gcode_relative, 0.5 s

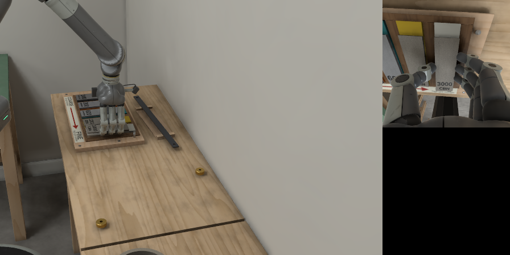R 468 262 49, -7 1 -100, 39 -92 -4, 44, tips 0 -36 175, 30 31 178, 0 31 178, -30 31 178. Base. Camera 870 -1308 911, -6 88 -47, 100 9 4

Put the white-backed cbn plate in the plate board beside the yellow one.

G91 G1 X-0.7 Y1.3 Z-3.6 A-1.7 B-2.2 C0.0 S29.0
